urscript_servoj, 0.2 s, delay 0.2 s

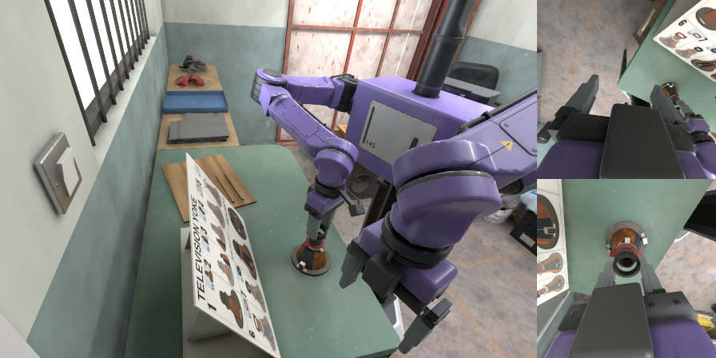R joints 99 14 81 104 -53 -98 -162, 393 41 125, 0 0 -100, -98 -18 0, 46. L joints 152 18 10 83 3 -85 32, 550 300 281, 0 0 -100, 0 -100 0, 94. Torso joints 724. Base. Camera 813 385 638, -48 -66 -58, -84 54 7
servoj([1.7280, 0.2482, 1.4154, 1.8141, -0.9279, -1.7098, -2.8228]) # right
rq_move(131) # right
servoj([2.6538, 0.3156, 0.1686, 1.4571, 0.0513, -1.4800, 0.5591]) # left
rq_move(0) # left
set_torso([0.724])
set_base([0.000, 0.000, 0.0000])

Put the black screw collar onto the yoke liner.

servoj([1.7199, 0.2479, 1.4105, 1.8135, -0.9393, -1.7035, -2.8247]) # right
rq_move(158) # right
